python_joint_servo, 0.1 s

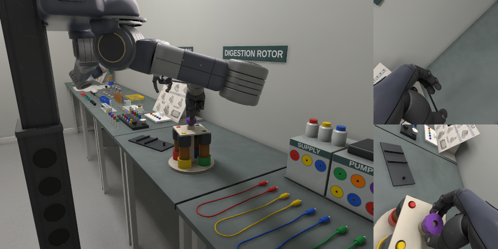R joints 39 75 -95 112 65 -56 15, 399 -6 973, 0 -1 -100, 47 88 -1, 32, tips 14 23 124, 24 70 125, 6 70 125, -10 41 57, -22 41 51. L joints 86 64 -70 106 68 -77 1, 454 378 1033, 0 0 -100, -99 16 0, 36, tips 15 -21 124, 24 -72 126, 6 -73 125, -10 -40 66, -21 -39 60. Torso joints 626. Base. Camera -102 -842 1245, 48 83 -29, 87 -50 -1
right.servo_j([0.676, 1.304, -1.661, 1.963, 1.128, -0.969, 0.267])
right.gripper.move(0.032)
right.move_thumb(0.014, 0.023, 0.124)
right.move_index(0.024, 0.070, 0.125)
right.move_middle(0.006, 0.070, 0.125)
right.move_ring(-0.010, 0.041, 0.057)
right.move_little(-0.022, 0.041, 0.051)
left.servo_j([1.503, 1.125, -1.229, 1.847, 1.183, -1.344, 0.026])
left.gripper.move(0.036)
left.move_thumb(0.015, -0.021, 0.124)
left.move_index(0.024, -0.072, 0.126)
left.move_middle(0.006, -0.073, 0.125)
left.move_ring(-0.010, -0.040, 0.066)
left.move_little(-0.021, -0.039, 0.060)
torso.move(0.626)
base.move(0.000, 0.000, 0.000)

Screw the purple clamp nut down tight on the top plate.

right.servo_j([0.609, 1.223, -1.661, 2.053, 0.763, -1.198, 0.825])
right.gripper.move(0.017)
right.move_thumb(0.017, 0.045, 0.118)
right.move_index(0.023, 0.060, 0.123)
right.move_middle(0.006, 0.060, 0.122)
right.move_ring(-0.010, 0.042, 0.056)
right.move_little(-0.021, 0.041, 0.052)
left.servo_j([1.502, 1.126, -1.228, 1.847, 1.183, -1.345, 0.026])
left.gripper.move(0.037)
left.move_ring(-0.010, -0.041, 0.065)
